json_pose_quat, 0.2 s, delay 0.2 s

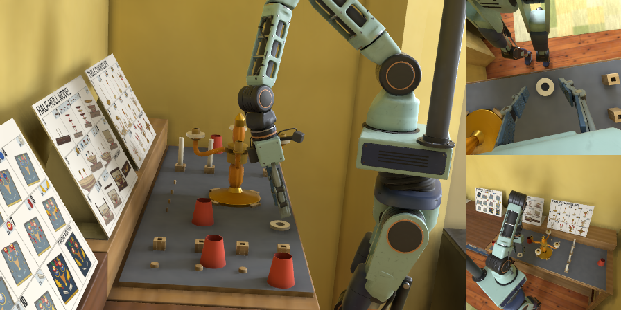R 273 188 878, -28 -11 -95, -36 93 -1, 76. Base. Camera 8 1759 1418, 24 -94 -26, -96 -26 6
{"arm": {"position": [0.273, 0.188, 0.878], "rotation": [0.150, 0.180, -0.972, 0.030], "gripper": 0.076}, "base": [0.000, 0.000, 0.000]}

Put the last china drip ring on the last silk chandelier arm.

{"arm": {"position": [0.274, 0.188, 0.866], "rotation": [0.145, 0.180, -0.973, 0.028]}}
